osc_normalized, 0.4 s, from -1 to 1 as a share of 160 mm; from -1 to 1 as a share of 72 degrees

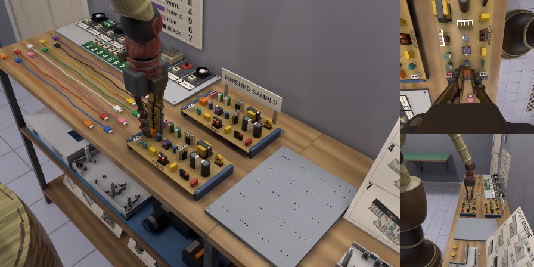R 563 83 34, 0 0 -100, -99 10 0, 15. Camera 45 -475 668, 60 46 -65, 62 -78 1

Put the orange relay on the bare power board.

[0.000, 0.001, 0.006, 0.000, 0.000, 0.000, 0.54]
